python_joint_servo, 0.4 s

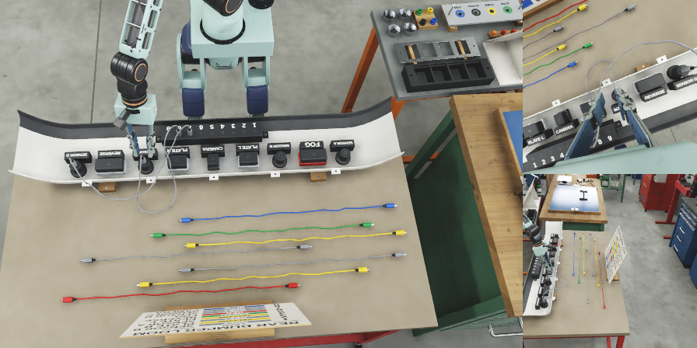R joints 47 19 18 111 2 35 -25, 482 -246 157, 30 -4 -95, -13 -99 0, 27. Torso joints 386. Base. Camera 1132 -18 1397, -41 8 -91, 8 100 5
arm.servo_j([0.826, 0.330, 0.306, 1.941, 0.038, 0.605, -0.443])
arm.gripper.move(0.027)
torso.move(0.386)
base.move(0.000, 0.000, 0.000)

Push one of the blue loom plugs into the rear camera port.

arm.servo_j([0.469, 0.360, 0.262, 1.859, -0.137, 0.805, 0.208])
arm.gripper.move(0.028)
